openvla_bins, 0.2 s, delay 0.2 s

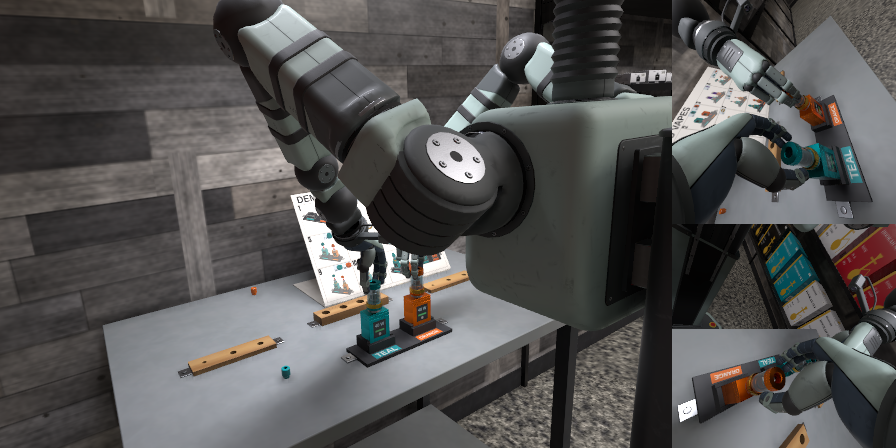R 164 92 879, 5 97 24, -48 23 -85, 40, tips 13 13 104, 20 66 106, 5 66 105, -8 34 55. L 70 114 823, 7 97 22, -48 23 -85, 40, tips 13 -13 104, 20 -65 105, 5 -66 105, -8 -33 56. Base. Camera 451, -7 -97 -24

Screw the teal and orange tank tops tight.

128 128 128 124 71 115 128 128 128 128 128 128 128 128 128 128 128 128 128 128 127 128 123 73 114 129 128 128 128 128 128 128 128 128 128 128 128 128 128 128 128
